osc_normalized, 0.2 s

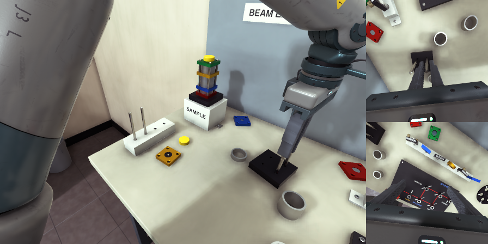R 365 -374 239, 0 0 -100, 0 -100 0, 128. L 510 -73 108, 0 0 -100, -87 49 -1, 17. Base. Head 23 35. Camera 134 32 396, 76 32 -57, 39 -92 0

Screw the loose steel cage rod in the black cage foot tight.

[0.000, 0.000, 0.000, 0.000, 0.000, 0.000, -1.00, -0.005, -0.001, -0.003, -0.005, -0.001, 0.027, 1.00, 0.000, 0.000, 0.000, 0.000, 0.000]
